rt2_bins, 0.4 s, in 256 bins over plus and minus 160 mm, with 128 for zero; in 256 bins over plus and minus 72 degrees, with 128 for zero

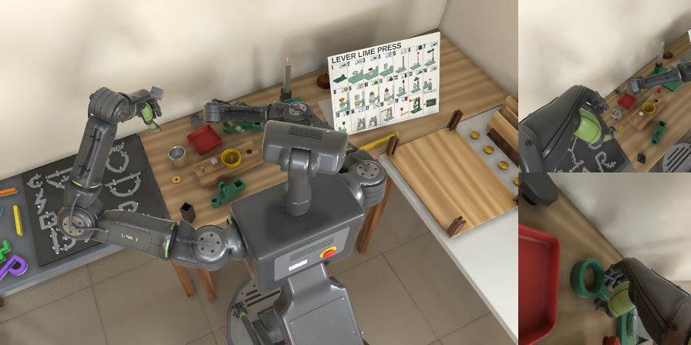R 601 -83 18, -22 -42 -88, 89 -46 0, 34, tips 15 23 124, 21 71 126, 4 71 126, -12 72 122, -28 74 109. L 398 226 411, -6 -25 -97, -96 26 -1, 35, tips 16 -21 125, 21 -72 125, 5 -72 125, -13 -72 122, -27 -75 109. Base. Camera -429 274 1309, 52 -21 -83, -41 -91 -3

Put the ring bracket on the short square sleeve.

0 128 127 128 128 128 128 191 128 131 128 128 123 129 128 123 129 128 124 128 128 124 128 128 128 128 128 128 128 160 128 128 128 128 128 128 128 128 128 128 128 128 128 128 128 128 128 128
